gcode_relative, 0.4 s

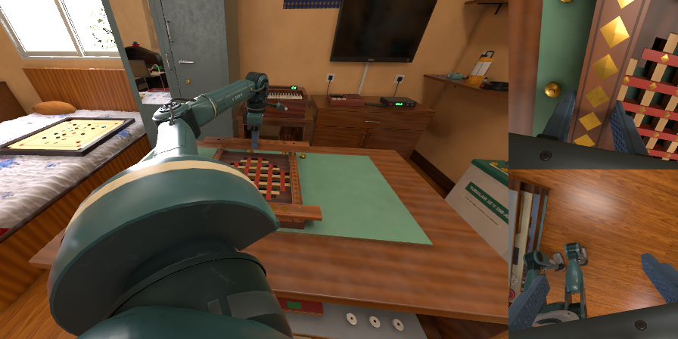R 350 -329 1141, 0 0 -100, 0 -100 0, 110. L 338 678 895, -2 0 -100, -51 -86 1, 40. Base. Head 66 35. Camera 66 81 1227, 34 75 -57, 91 -41 0

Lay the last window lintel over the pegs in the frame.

T2 G91 G1 X0.0 Y-0.2 Z-9.7 A-0.2 B-0.4 C0.0 S30.8
